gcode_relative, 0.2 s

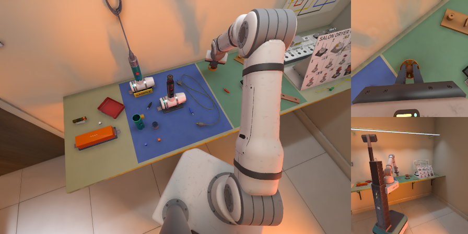R 707 301 77, 43 10 -90, 23 -97 0, 17. Base. Head 28 63. Camera -20 180 739, 40 21 -89, 47 -88 0

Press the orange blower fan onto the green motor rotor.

G91 G1 X5.3 Y-52.1 Z20.6 A-0.1 B0.1 C-1.6 S0.3
